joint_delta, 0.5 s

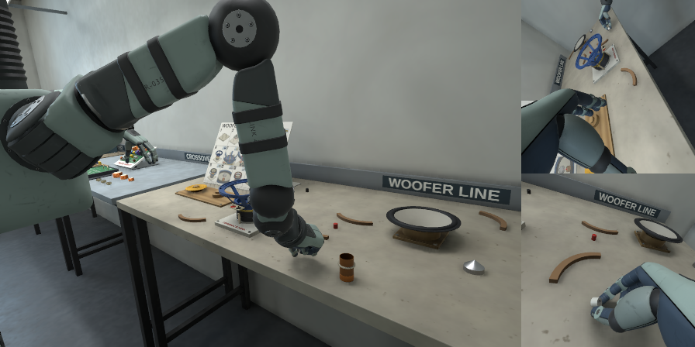R joints 131 45 -26 120 -39 24 -25, 440 -350 20, 23 46 -86, 91 -42 2, 0, tips 12 31 104, 13 49 105, 6 37 56, -8 35 49. L joints 155 75 32 109 57 -37 -118, 411 319 173, 1 0 -100, -34 94 -1, 81, tips 13 18 100, 17 -93 103, 3 -97 101, -11 -97 98. Torso joints 741. Base. Camera -45 -718 351, 70 68 -23, 68 -73 -7

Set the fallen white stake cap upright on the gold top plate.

R427642539406379360484501t500503499i500497499m500500501r500500500 L499499500500499500500500t500500500i501497498m500501500r500499500 B500500500
